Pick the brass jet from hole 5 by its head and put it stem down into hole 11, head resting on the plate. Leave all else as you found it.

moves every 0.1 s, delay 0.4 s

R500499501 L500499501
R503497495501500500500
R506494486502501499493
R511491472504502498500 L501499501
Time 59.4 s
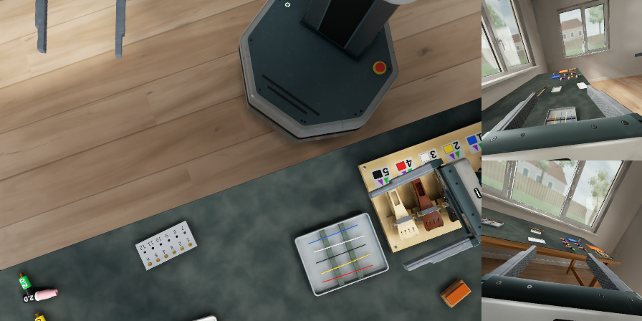C585 R425700319499507400402479500128e478745431 L568695235409507459459504591128e692717313

R515488460506504497490
R520487449507505496500e480502449
R524488441508505496495e482503435
R526491437509505495500e486502425
R527493435510505495495e490498420
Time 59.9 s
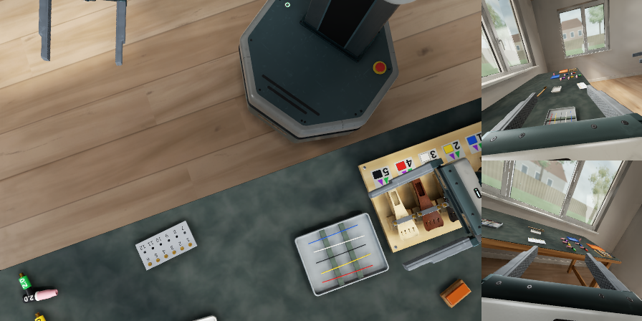C585 R427698313498510401402480500116e475745428 L568695235409507459459504591128e692717313

R527496435510505495500e497496418
R528499435510505495495
R528503435510506495500
R528506435510506495494
R527510435510505495500
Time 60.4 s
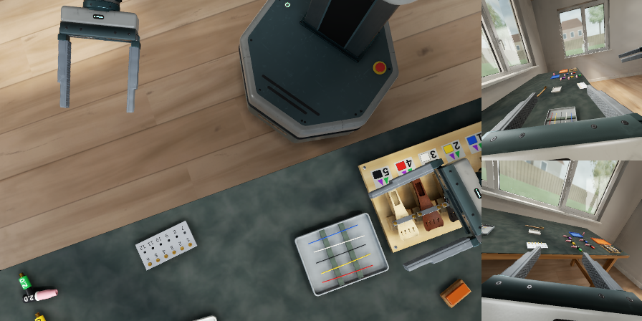C585 R437695288492523403401486505106e469746402 L568695235409507459459504591128e692717313

R527513436510505495495
R525518437509505495500e526487441
R525521439509505496500e502482458
R523527440509505496500e462471478
R519533443509505496500e435460489
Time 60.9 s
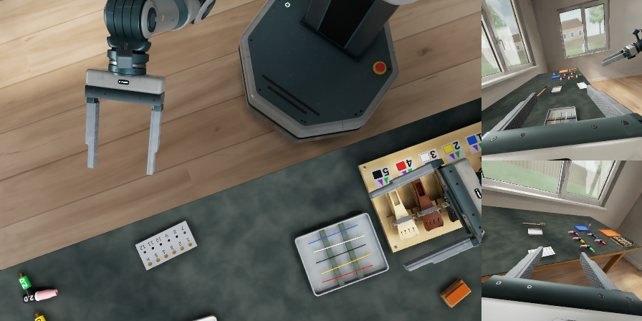C585 R448698260486537408401493512090e473743370 L568695235409507459459504591128e692717313

R512541450509505495500e436457490
R507546458509505495500e455464488
R503543468507504495500e474474488
R501537478506503496500e487484491
R499528486e494492495
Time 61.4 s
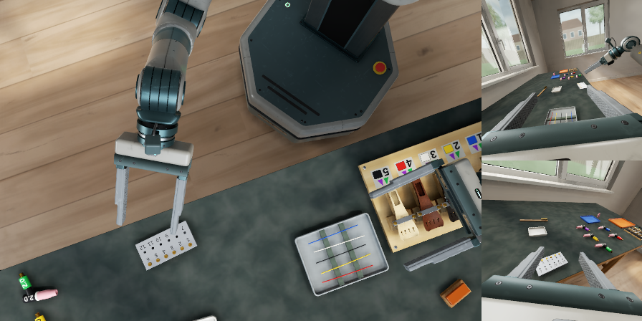C585 R458708234482550415402496518090e468733354 L568695235409507459459504591128e692717313

R498519492e497496497
R498511496
hold
hold
hold
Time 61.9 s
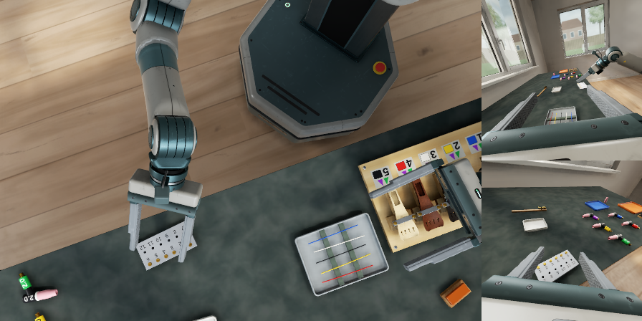C585 R459722222481558421403499523090e457723349 L568695235409507459459504591128e692717313

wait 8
R500498502
hold
hold
hold
R499501498500500500460
R497503494500500500460
R496506489500500500460
R495509487500500500466
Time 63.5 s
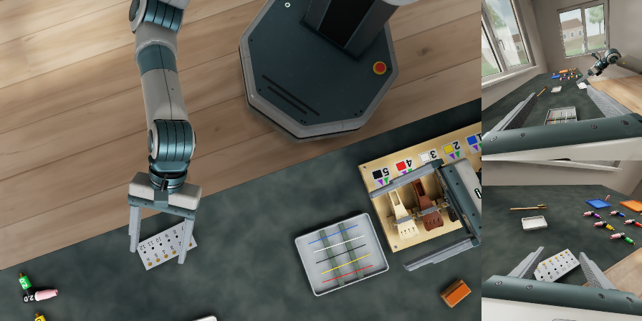C585 R459725221481558421403500523090e456723349 L568695235409507459459504591128e692717313

R496509488
R497509491
R499507495e499497498
R499506498
hold
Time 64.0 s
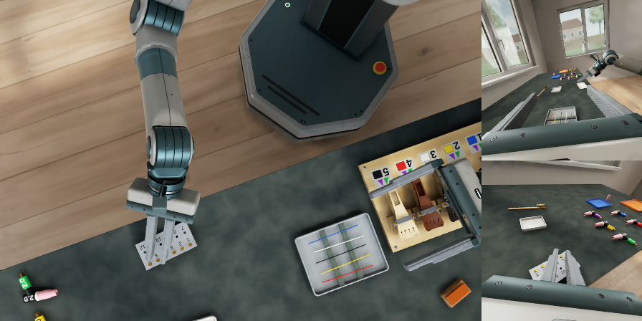C585 R458727218481559421403500523016e457722348 L568695235409507459459504591128e692717313

hold
hold
hold
hold
R501500502
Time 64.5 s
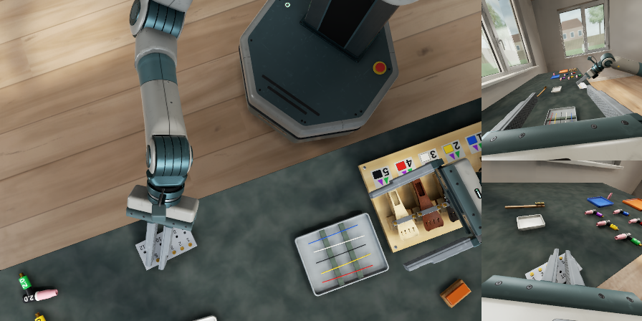C585 R457731215481559421403500523016e457721347 L568695235409507459459504591128e692717313

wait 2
R500500501
hold
R500500501500500500497
hold
R500499501500500500497
hold
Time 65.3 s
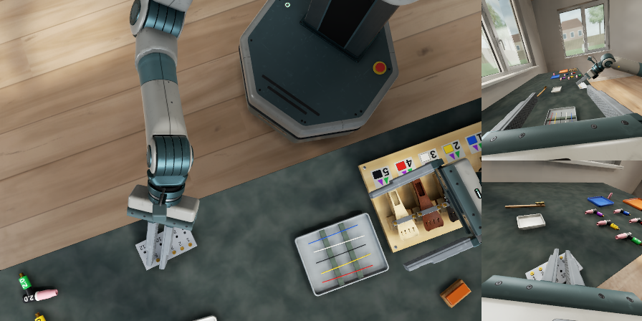C585 R457731215481559421403500523016e457721347 L568695235409507459459504591128e692717313

R500499501500500500497
hold
hold
hold
R500497501
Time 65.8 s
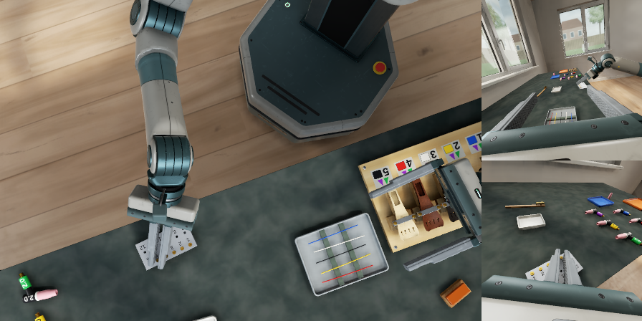C585 R457731215481559421403500523007e457721347 L568695235409507459459504591128e692717313

R500495501
R500493501
R499491502
R498491505
R496492509
R493495513
R492499517
R492502516
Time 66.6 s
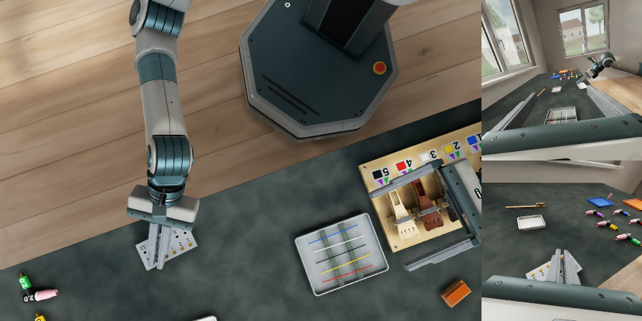C585 R457730215481559421403500523007e457721346 L568695235409507459459504591128e692717313

R494504513
hold
hold
hold
hold
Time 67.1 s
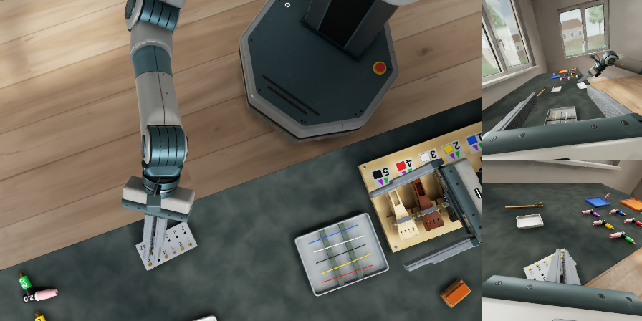C585 R455728220481559421403500523007e454722350 L568695235409507459459504591128e692717313

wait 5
R500500501
R500501501
R500502501
R500502501
R500502501
R500502501
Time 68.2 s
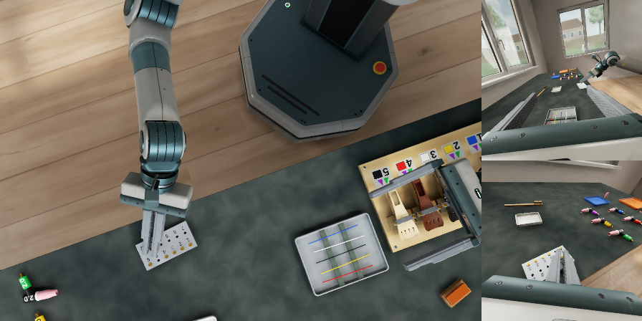C585 R454729222481559421403500523007e453722352 L568695235409507459459504591128e692717313

R500503501
R500503501
hold
hold
hold
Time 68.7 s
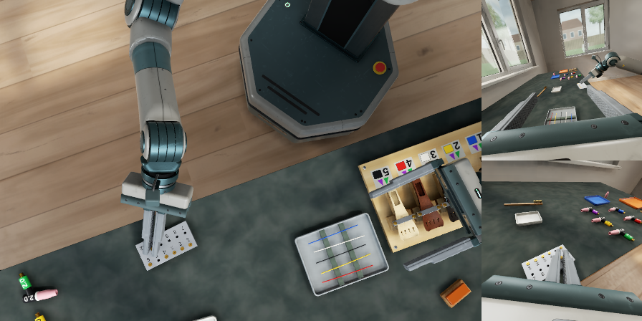C585 R454731222481559421403500523007e454723352 L568695235409507459459504591128e692717313

R500500501500500500509
hold
hold
hold
R499498502
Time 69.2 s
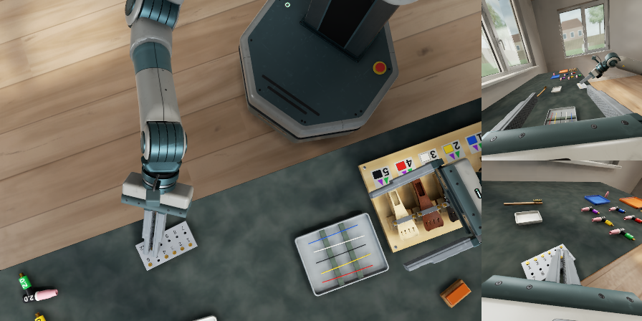C585 R454731222481559421403500523007e454723353 L568695235409507459459504591128e692717313

R499495502
R500489504
R501481507
R503473514
R505465521
R507460530500500499534
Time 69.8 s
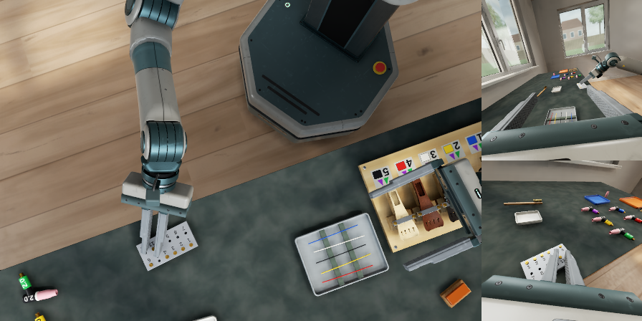C585 R454731222481559421403500523016e454723353 L568695235409507459459504591128e692717313

R509458538
R509460543e482492512
R510465544
R508473539
R507481530
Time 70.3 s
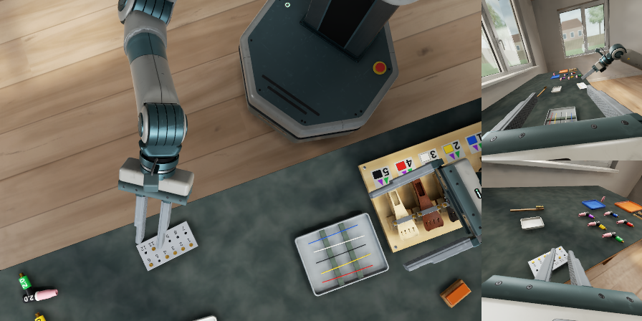C585 R456718229481559421403500523046e451721353 L568695235409507459459504591128e692717313

R504489520
R503495511
hold
hold
hold
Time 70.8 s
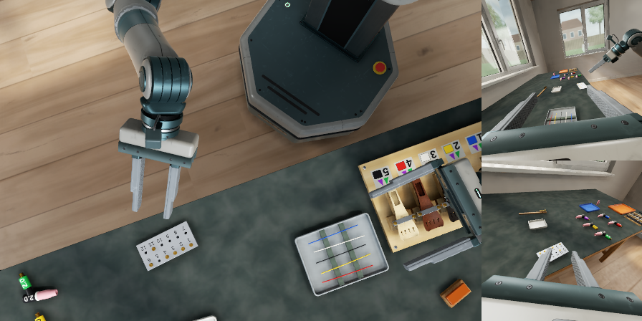C585 R460706244481558421403500523050e445719358 L568695235409507459459504591128e692717313

hold
hold
hold
hold
hold
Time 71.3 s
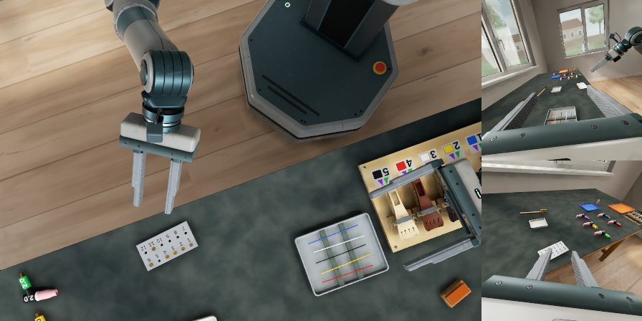C585 R460706246481559421403500523050e444719359 L568695235409507459459504591128e692717313

hold
hold
hold
hold
hold
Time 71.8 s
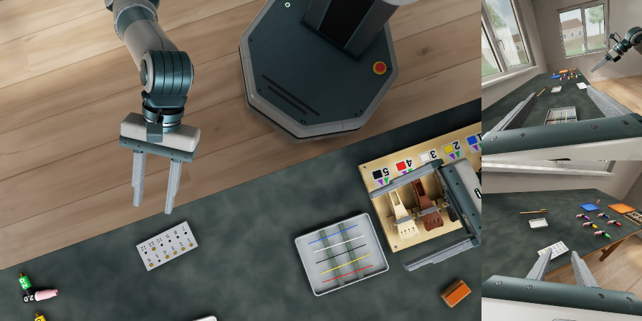C585 R460706246481559421403500523050e444719359 L568695235409507459459504591128e692717313

done
